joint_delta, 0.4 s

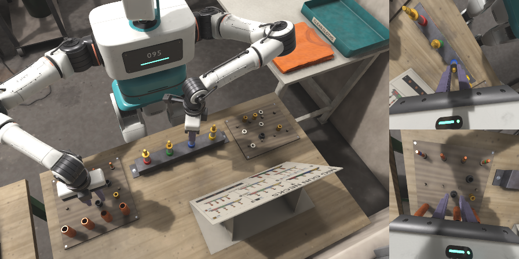R joints 101 62 -105 103 -86 84 -140, 452 -328 53, 0 0 -100, 0 100 0, 34. L joints 115 24 -106 114 109 -76 149, 363 58 109, 0 0 -100, -90 43 0, 19. Torso joints 353. Base. Camera 831 -149 991, -47 22 -85, 37 93 3

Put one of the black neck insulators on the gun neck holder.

R497500499499498497499500 L507498492500504507498481 B500500500
